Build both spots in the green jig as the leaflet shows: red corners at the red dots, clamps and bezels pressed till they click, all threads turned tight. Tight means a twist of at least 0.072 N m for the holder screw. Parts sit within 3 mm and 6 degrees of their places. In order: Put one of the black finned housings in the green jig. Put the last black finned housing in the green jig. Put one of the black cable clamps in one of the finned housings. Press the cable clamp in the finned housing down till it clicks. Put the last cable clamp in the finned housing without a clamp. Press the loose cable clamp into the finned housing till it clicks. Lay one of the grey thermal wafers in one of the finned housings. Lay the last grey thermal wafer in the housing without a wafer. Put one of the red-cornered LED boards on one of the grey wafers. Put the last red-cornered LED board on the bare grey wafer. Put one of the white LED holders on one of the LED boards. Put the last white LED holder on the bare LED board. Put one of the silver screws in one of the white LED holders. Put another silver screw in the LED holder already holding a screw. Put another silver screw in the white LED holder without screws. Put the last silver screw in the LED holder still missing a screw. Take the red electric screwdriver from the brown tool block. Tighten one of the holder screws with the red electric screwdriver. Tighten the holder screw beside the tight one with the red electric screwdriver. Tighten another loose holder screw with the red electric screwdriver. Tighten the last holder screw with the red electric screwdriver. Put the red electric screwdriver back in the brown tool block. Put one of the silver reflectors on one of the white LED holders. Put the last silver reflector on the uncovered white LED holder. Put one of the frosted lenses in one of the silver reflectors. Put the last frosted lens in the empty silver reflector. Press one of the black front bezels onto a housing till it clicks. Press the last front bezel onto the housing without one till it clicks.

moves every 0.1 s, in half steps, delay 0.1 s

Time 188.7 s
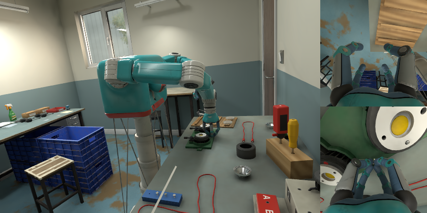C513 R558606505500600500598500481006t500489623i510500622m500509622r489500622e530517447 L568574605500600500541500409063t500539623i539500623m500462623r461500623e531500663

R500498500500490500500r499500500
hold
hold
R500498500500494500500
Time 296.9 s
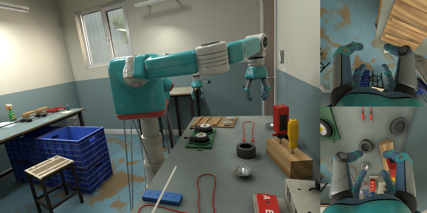C513 R600547449500600501530501405060t500462623i536500623m500535623r465500623e541502408 L564574613500600500556500417063t500539623i539500623m500462623r461500623e517500664

R557484415498558500500t500501499i496500499m500496499r504500499
R546496430500550498500t500502500i501500500m500501500r499500500
R529510454500532498500i502500500m500502500r498500500
R514518478498516498500
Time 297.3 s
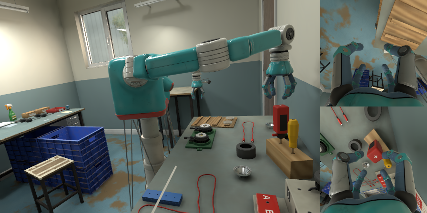C513 R611546434500600501494501400057t500464623i535500623m500534623r465500623e542501410 L564574613500600500556500417063t500539623i539500623m500462623r461500623e517500664

R505514493
R500502498
hold
hold
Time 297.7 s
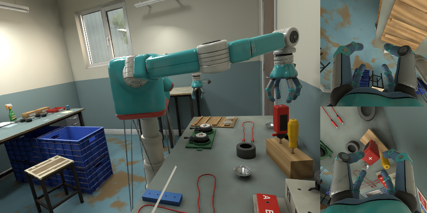C513 R612548433500600500492500400058t500465623i535500623m500536623r464500623e543501410 L564574613500600500556500417063t500539623i539500623m500462623r461500623e517500664

hold
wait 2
R493512507
R489526511502502500500
R491540509
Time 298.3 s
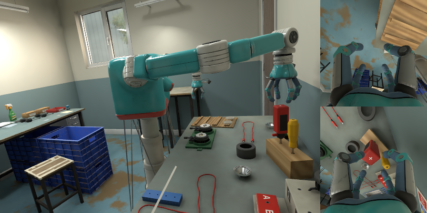C513 R611550434500600500492500400058t500465623i536500623m500536623r464500623e542503409 L564574613500600500556500417063t500539623i539500623m500462623r461500623e517500664

R495550507
R496556504
R496556502
R498554500
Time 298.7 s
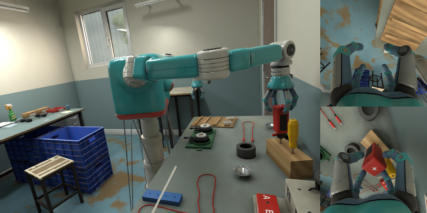C513 R610560435500600501491501400058t500465623i536500623m500536623r464500623e542508409 L564574613500600500556500417063t500539623i539500623m500462623r461500623e517500664

R498552500
R498544500
R498532500
R498516498
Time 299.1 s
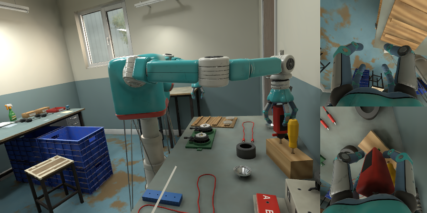C513 R610572435500600501491501400058t500465623i536500623m500536623r464500623e542514409 L564574613500600500556500417063t500539623i539500623m500462623r461500623e517500664

hold
hold
Rt500504500i497500500m500496500r503500500
Ri496500500m500495500r504500500
Rt500505500i496500500m500495500
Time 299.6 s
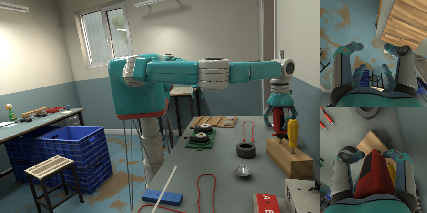C513 R610574435500600501491501400057t500465623i535500623m500535623r464500623e542514409 L564574613500600500556500417063t500539623i539500623m500462623r461500623e517500664

Rt500504500i496500500m500495500r504500500
Rt500504500i496500500m500495500r504500500
Rt500504500i496500500m500495500r504500500
Rt500504500i496500500m500495500r504500500
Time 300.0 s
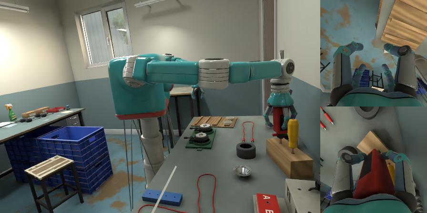C513 R610574435500600501491501400045t500471623i531500623m500529623r469500623e542514409 L564574613500600500556500417063t500539623i539500623m500462623r461500623e517500664

Rt500504500i501500500m500495500r504500500
Rt500502500i501500500m500500499r504500500
Rt500499500m500500499r504500500
Rr504500500
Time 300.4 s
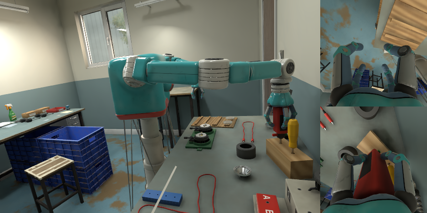C513 R610574435500600501491501400040t500474623i530500623m500527623r474500623e542514409 L564574613500600500556500417063t500539623i539500623m500462623r461500623e517500664

Rr504500500
Rm500500501r504500500
Rt500507498i491500497m500491497r508500497
Rt500521490i470500486m500471485r527500484
Rt500532480i456500470m500458469r540500468
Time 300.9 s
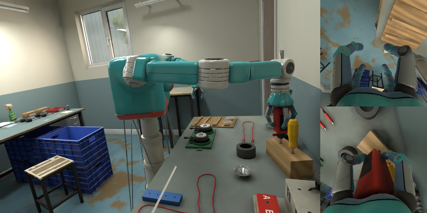C513 R610574435500600501491501400040t500473623i530500623m500527623r478500623e542514409 L564574613500600500556500417063t500539623i539500623m500462623r461500623e517500664

Rt500532478i455500467m500457466r541500465
Rt500526485i462500477m500464476r535500475
Rt500529483i459500473m500461472r538500471
Rt500531479i456500467m500458466r541500465
Rt500533478i455500465m500456464r542500463
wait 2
R498494502
hold
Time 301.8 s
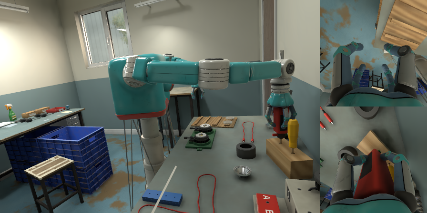C513 R610574435500600501491501400035t500476622i528500622m500525622r480500621e541514409 L564574613500600500556500417063t500539623i539500623m500462623r461500623e517500664

hold
hold
R496476500
R496456500
R498442500
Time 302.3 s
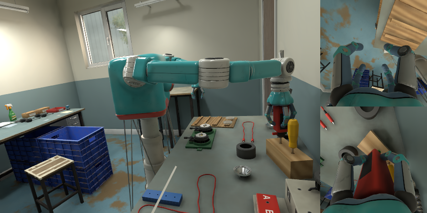C513 R610570435500600501491501400035t500476622i528500622m500525622r480500621e541512409 L564574613500600500556500417063t500539623i539500623m500462623r461500623e517500664

R498434500
R498430502500500502500
R496436502
R490444515500496500500
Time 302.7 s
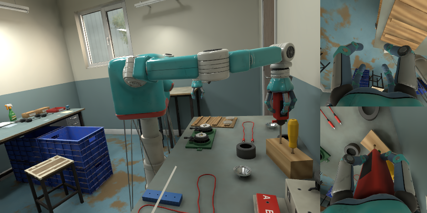C513 R610559436500600501491501400035t500476622i528500622m500525622r480500621e542508409 L564574613500600500556500417063t500539623i539500623m500462623r461500623e517500664

R480450533500488500500
R463458561500478500500
R449464584500470500500
R441472599500466500500e505500505
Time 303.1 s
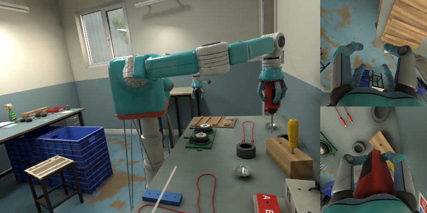C513 R604549445500600501503501400035t500476622i528500622m500525622r480500621e541503408 L564574613500600500556500417063t500539623i539500623m500462623r461500623e517500664

R440478604500464500500
R438484606500464500500
R438484608500462500500
R438488608500462500500
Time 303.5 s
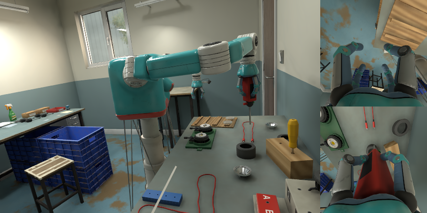C513 R591546468500600500530500404035t500476622i528500622m500525622r480500621e543502411 L564574613500600500556500417063t500539623i539500623m500462623r461500623e517500664

R438490606502464502500
R436494606502464502500
R436496606500462500500
R438500608500462500500
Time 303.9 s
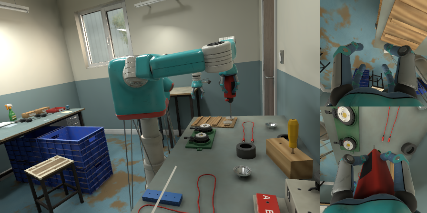C513 R575545494499600500558501419035t500476622i528500622m500525622r480500621e550502426 L564574613500600500556500417063t500539623i539500623m500462623r461500623e517500664

R438502608500462500500
R438506606502464500500
R439510602502464500500
R444516593500466500500
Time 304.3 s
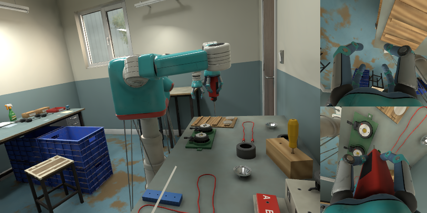C513 R564547514499600501576501435035t500476622i528500622m500524622r480500621e554503440 L564574613500600500556500417063t500539623i539500623m500462623r461500623e517500664

R451520580500472500500
R466524554502482500500
R483522528502490500500
R493512509
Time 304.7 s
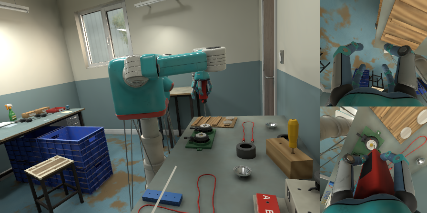C513 R555552529499600500587501450035t500476622i528500622m500524622r480500621e555505455 L564574613500600500556500417063t500539623i539500623m500462623r461500623e517500664

hold
R498496500500500500500
Ri455501464r541501464
hold
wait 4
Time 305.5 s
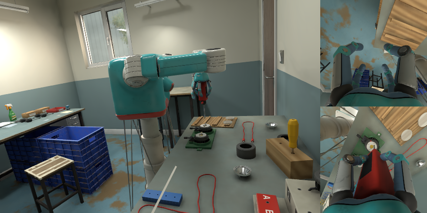C513 R555554529499600501587501451035t500476622i528500622m500524622r480500621e555506456 L564574613500600500556500417063t500539623i539500623m500462623r461500623e517500665

R498498500
hold
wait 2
R498510500498500498500
R498524500496500498500
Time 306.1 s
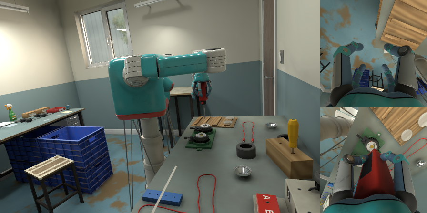C513 R555554529499600501587501451035t500476622i528500622m500524622r480500621e555506456 L564574613500600500556500417063t500539623i539500623m500462623r461500623e517500665

R498526500
R498518500
R498508500
Ri455501464m499457465r541501465
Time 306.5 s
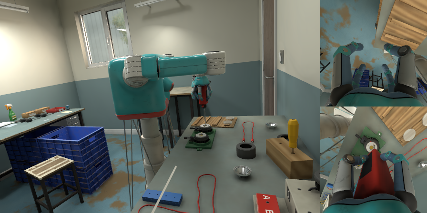C513 R555560529500600499587500451035t500476622i528500622m500524622r480500621e555509457 L564574613500600500556500417063t500539623i539500623m500462623r461500623e517500665

hold
hold
R498498500
R498504500
R498508500i455501464m499457465r541501465
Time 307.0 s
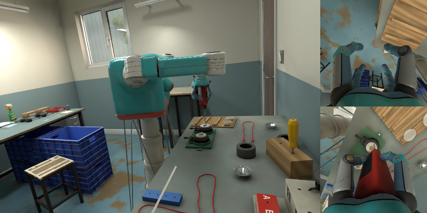C513 R555561529500600499587500451035t500476622i528500622m500525622r480500621e555509457 L564574613500600500556500417063t500539623i539500623m500462623r461500623e517500665

R498510500i455501464m499457465r541501465
R498512498i455501464m499457465r541501465
R500512498498500500500i455501464m499457465r541501465
R500512498i455501464m499457465r541501465
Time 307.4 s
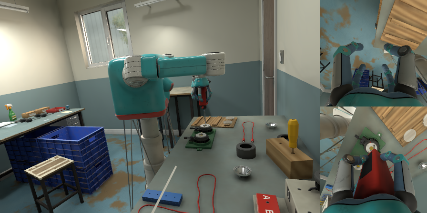C513 R554561530500600499587499451035t500476622i528500622m500524621r480500621e555509457 L563574613500600500556500417063t500539623i539500623m500462623r461500623e517500664

Ri455501464m499457465r541501465
R498512498i455501464m499457465r541501465
Ri455501464m499457465r541501465
Ri455501464m499457465r541501465
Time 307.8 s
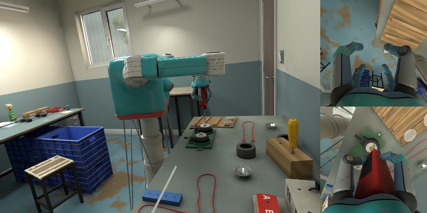C513 R554561530500600499587499451035t500476622i528500622m500524621r480500621e555509458 L563574613500600500556500417063t500539623i539500623m500462623r461500623e517500664

Ri455501464m499457466r541501466
R500514498i455501464m499457466r541501466
Ri455501464m499457466r541501466
Ri455501464m499457466r541501466
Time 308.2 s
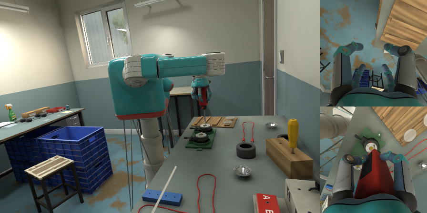C513 R555561530500600499587499451035t500476622i528500622m500524622r480500621e555509458 L563574613500600500556500417063t500539623i539500623m500462623r461500623e517500664

Ri455501464m498457466r541501466
Ri455501464m498457466r541501466
Ri455501464m498457466r541501466
Ri455501464m498457466r541501466
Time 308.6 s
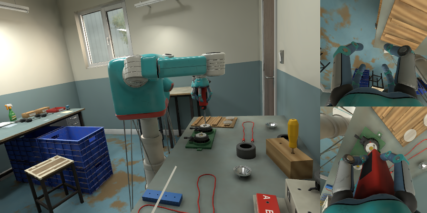C513 R555561530500600499587499451035t500476622i528500622m500524622r480500621e555510458 L563574613500600500556500417063t500539623i539500623m500462623r461500623e517500664

Ri455501464m498457466r541501466
Ri455501464m498457466r541501466
R498512498i455501464m498457466r541501466
R498514498i455501464m498457466r541501466
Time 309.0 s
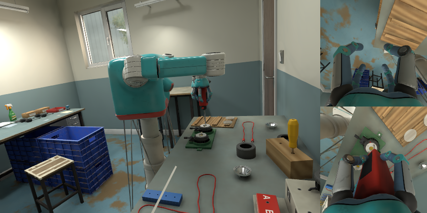C513 R555562530500600498587499451035t500476622i528500622m500524622r480500621e555510458 L563574613500600500556500417063t500539623i539500623m500462623r461500623e517500664

Ri455501464m498457466r541501466
Ri455501464m498457466r541501466
Ri455501464m498457466r541501466
Ri455501464m498457466r541501466
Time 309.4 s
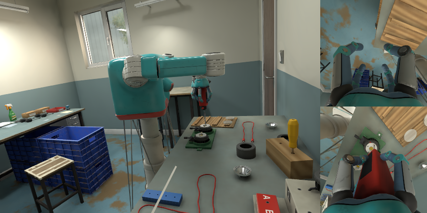C513 R554562530500600499587499451035t500476622i528500622m500524622r480500621e555510458 L563574613500600500556500417063t500539623i539500623m500462623r461500623e517500664

Ri455501464m498457466r541501466
Ri455501464m498457466r541501466
R500514496i455501464m498457466r541501466
Ri455501464m498457466r541501466
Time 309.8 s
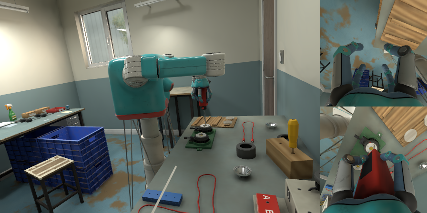C513 R555562530500600499587499451035t500476622i528500622m500524622r480500621e555510458 L563574613500600500556500417063t500539623i539500623m500462623r461500623e517500664

Ri455501464m498457466r541501466
Ri455501464m498457466r541501466
Ri455501464m498457466r541501466
Ri455501464m498457466r541501466
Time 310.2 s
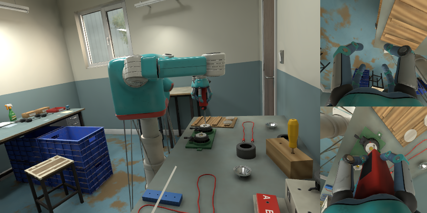C513 R555562529500600499587499451035t500476622i528500622m500525622r480500621e555510457 L564574613500600500556500417063t500539623i539500623m500462623r461500623e517500664

Ri455501464m498456466r541501466
Ri455501464m498456465r541501466
Ri455501464m498456466r541501466
Ri455501464m498457466r541501466
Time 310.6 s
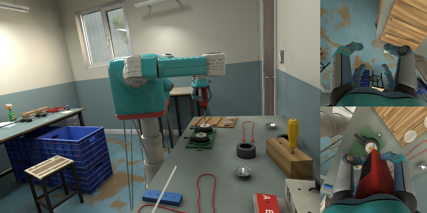C513 R555562529500600499588499453035t500477621i528500622m500525622r480500621e555510457 L564574613500600500556500417063t500539623i539500623m500462623r461500623e517500664

R498510498i455501464m498457466r541502466
R498506498i455501464m498456465r541502466
R498504498500502500500i455502464m498456465r541502466
R498504498500492500500i455502464m498456465r541502466
R498504498500480502500i455502464m498456465r541502466
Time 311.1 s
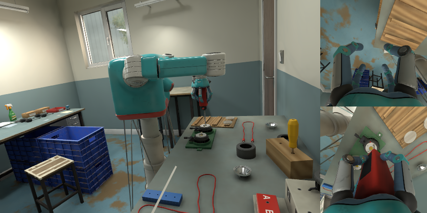C513 R555562529500600499591499458035t500476622i528500622m500525622r480500621e555510457 L564574613500600500556500417063t500539623i539500623m500462623r461500623e517500664

R498504498498468502500i455502464m498456465r541502466
R498504498498466500500i455502464m498456465r541502466
R498504500500472500500i455502464m498456465r541502466
R498496498500484500500i455502464m498456465r541502466
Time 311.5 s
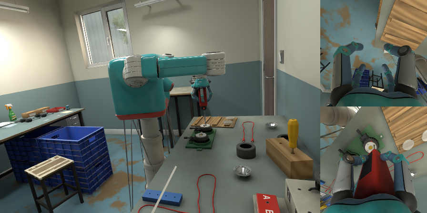C513 R554562529500600498597499477035t500476622i528500622m500524622r480500621e555509457 L564574613500600500556500417063t500539623i539500623m500462623r461500623e517500665

R498482496500492500500i455502464m498456465r541502466
R492466487500496500500i455502464m498456465r541502466
R484454466500496500500i455502464m498456465r541502466
R479464456500496500500i455502464m498456465r541502466
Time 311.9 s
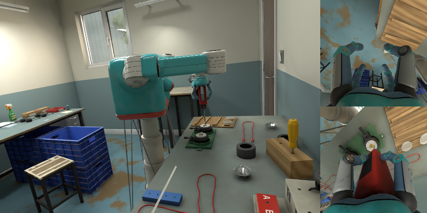C513 R553557526500600498599499484035t500476622i528500622m500524622r480500621e555506454 L564574613500600500556500417063t500539623i539500623m500462623r461500623e517500665

R481484460500496500500i455502464m498456465r541502466
R487496473i455502464m498456465r541502466
Ri455502464m498456465r541502466
Ri455502464m498456465r541502466
